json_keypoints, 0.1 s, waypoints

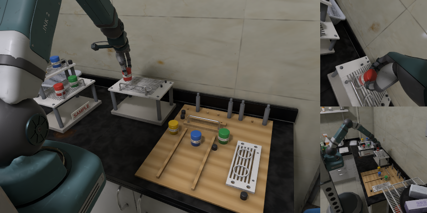R 694 79 222, 1 -7 -100, 98 20 0, 33, tips 15 21 124, 24 69 126, 6 69 126. Base. Camera -147 -313 601, 81 24 -53, 25 -97 -6
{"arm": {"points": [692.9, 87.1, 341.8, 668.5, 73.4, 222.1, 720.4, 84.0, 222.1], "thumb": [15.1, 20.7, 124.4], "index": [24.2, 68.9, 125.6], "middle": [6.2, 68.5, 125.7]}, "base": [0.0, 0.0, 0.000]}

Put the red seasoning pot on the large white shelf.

{"arm": {"points": [692.7, 86.0, 323.1, 674.7, 73.4, 203.5, 713.3, 81.2, 203.3], "thumb": [16.3, 37.2, 121.4], "index": [22.9, 60.0, 123.6], "middle": [6.1, 60.4, 123.3]}, "base": [-0.2, 0.0, -0.001]}
